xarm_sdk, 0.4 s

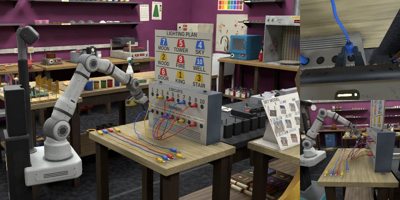R 689 226 967, 49 12 -86, -24 97 0, 17. Base. Camera -300 -2013 1587, 40 89 -22, 91 -41 0
arm.set_servo_cartesian([689.1, 225.8, 967.4, 179.8, 30.4, -166.4])
arm.set_gripper_position(135)
base.move(0.0, 0.0, 0.0)

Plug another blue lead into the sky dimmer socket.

arm.set_servo_cartesian([714.1, 232.2, 967.2, 179.8, 30.5, -166.4])
arm.set_gripper_position(3)
